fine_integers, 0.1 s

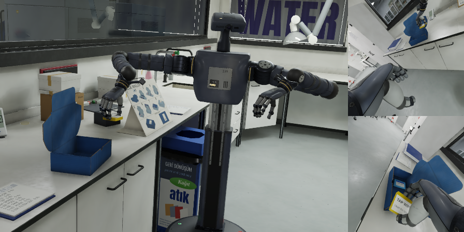R 538 -432 189, 8 -3 -100, 93 -35 8, 49, tips 14 8 124, 21 71 126, 4 72 125, -12 71 121, -28 67 109. L 469 234 252, 10 -15 -98, -56 81 -18, 54, tips 15 -12 124, 21 -81 126, 4 -82 126, -12 -82 122, -28 -84 109. Base. Camera 2181 195 622, -95 -20 -23, -22 97 6
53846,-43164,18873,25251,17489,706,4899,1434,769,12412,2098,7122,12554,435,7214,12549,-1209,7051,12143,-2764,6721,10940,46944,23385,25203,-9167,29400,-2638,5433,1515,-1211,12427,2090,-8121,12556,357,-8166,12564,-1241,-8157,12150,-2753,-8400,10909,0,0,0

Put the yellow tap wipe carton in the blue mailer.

57328,-47087,15812,23567,20001,615,3421,1496,3375,12104,2099,5764,12214,472,6417,12278,-1262,6794,12068,-2760,6710,10938,46975,23350,25191,-9169,29402,-2631,5432,1522,-1180,12420,2087,-8090,12477,354,-8171,12559,-1235,-8155,12136,-2754,-8417,10907,-2,0,5
